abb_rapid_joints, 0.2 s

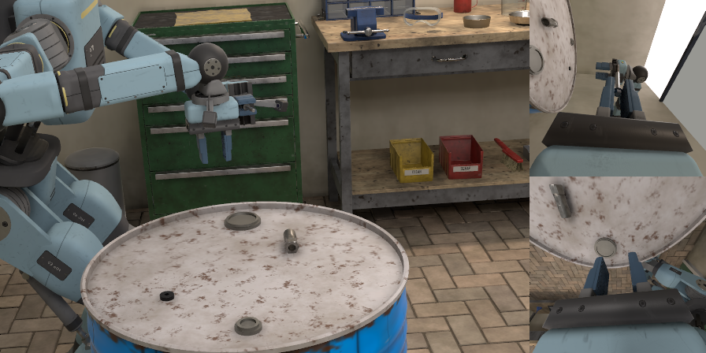R joints 110 93 -107 109 -92 94 96, 437 -618 1052, 1 -3 -100, -98 -18 0, 34. L joints 56 -12 -75 76 -132 2 -86, 505 -375 1073, 17 -97 15, -3 15 99, 14. Torso joints 289. Camera 490 -2130 1559, 2 94 -35, 100 -5 -6
T_ROB_R: MoveAbsJ [110.3,93.2,-106.6,109.3,-91.6,94.0,96.0], vmax, fine, tool0;
T_ROB_R: g_MoveTo 33.6;
T_ROB_L: MoveAbsJ [56.4,-11.8,-75.1,76.4,-131.6,1.9,-86.4], vmax, fine, tool0;
T_ROB_L: g_MoveTo 13.5;
Set_torso [289.0];

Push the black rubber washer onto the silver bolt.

T_ROB_R: MoveAbsJ [113.0,97.2,-110.1,106.4,-93.7,93.3,89.4], vmax, fine, tool0;
T_ROB_R: g_MoveTo 37.6;
T_ROB_L: MoveAbsJ [55.8,-12.2,-76.3,74.6,-131.8,-6.5,-86.6], vmax, fine, tool0;
T_ROB_L: g_MoveTo 0.0;
Set_torso [286.9];
